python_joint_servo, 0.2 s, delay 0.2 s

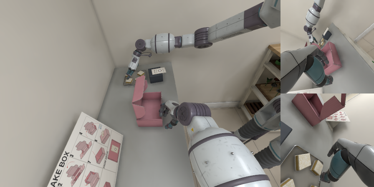R joints 50 41 -29 58 89 -60 -103, 837 -445 893, 51 -5 -86, 17 98 4, 47, tips 22 11 153, 22 103 155, 8 54 93. L joints 62 51 -79 126 37 -47 -1, 537 38 949, 42 4 -91, -24 97 -6, 50, tips 22 -23 153, 30 -93 154, 6 -93 154. Torso joints 561. Base. Camera 515 432 1549, 21 -69 -69, -98 -13 -17
right.servo_j([0.873, 0.709, -0.500, 1.021, 1.551, -1.052, -1.795])
right.gripper.move(0.047)
right.move_thumb(0.022, 0.011, 0.153)
right.move_index(0.022, 0.103, 0.155)
right.move_middle(0.008, 0.054, 0.093)
left.servo_j([1.075, 0.883, -1.379, 2.196, 0.647, -0.826, -0.019])
left.gripper.move(0.050)
left.move_thumb(0.022, -0.023, 0.153)
left.move_index(0.030, -0.093, 0.154)
left.move_middle(0.006, -0.093, 0.154)
torso.move(0.561)
base.move(0.000, 0.000, 0.000)

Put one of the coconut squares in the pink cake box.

right.servo_j([0.928, 0.678, -0.528, 0.942, 1.526, -1.087, -1.863])
right.gripper.move(0.043)
right.move_thumb(0.022, 0.015, 0.153)
right.move_index(0.022, 0.098, 0.155)
right.move_middle(0.008, 0.054, 0.092)
left.servo_j([1.076, 0.883, -1.379, 2.194, 0.650, -0.823, -0.021])
